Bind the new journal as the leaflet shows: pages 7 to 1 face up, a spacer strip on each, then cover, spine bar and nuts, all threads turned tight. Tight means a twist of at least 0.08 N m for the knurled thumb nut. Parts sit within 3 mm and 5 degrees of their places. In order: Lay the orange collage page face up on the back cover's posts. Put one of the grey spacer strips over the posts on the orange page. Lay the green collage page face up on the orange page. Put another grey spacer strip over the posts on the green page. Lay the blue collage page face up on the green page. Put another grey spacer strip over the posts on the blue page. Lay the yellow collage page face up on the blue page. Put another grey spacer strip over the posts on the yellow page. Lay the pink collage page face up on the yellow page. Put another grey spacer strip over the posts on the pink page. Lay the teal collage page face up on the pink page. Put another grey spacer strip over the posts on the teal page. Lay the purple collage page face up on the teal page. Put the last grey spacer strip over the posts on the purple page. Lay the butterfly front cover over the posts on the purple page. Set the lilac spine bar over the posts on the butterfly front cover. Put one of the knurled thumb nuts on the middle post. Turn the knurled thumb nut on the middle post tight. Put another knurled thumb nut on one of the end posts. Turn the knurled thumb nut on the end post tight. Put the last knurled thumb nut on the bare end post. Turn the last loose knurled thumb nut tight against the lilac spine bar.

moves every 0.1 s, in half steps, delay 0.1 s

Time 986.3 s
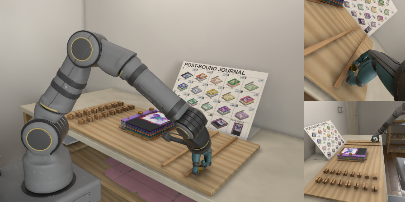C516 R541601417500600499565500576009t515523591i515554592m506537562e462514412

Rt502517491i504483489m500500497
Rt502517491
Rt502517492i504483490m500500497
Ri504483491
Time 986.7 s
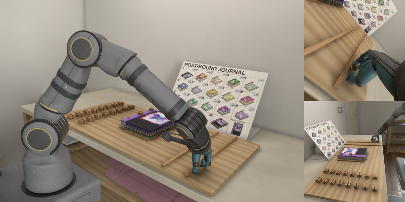C516 R541601417500600499565500576007t515525590i515552591m506537559e462514412

Rt501516493i503484491m500500497
Rt501514493i503485491
Rt501513494i503486492m500500497
Rt501511495i501487493
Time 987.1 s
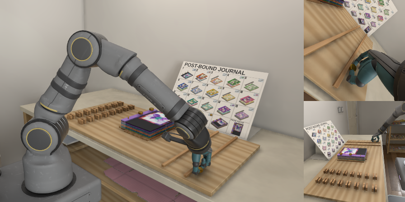C516 R541601417500600499565500576007t515525590i516552592m506537556e462514412

Rt501510496i501488494m500500498
Rt501509496i502489495m500501498
Ri502490495
R501492502t501508496
R501482502t501508497i502491495
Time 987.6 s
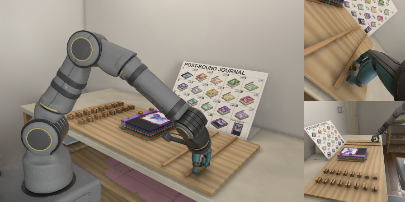C516 R541601417500600499565500576007t515525590i515552592m506537553e462514412

R501460502t501507497
R501434502
R491414515500492500500i501491496
R474404538500476500500
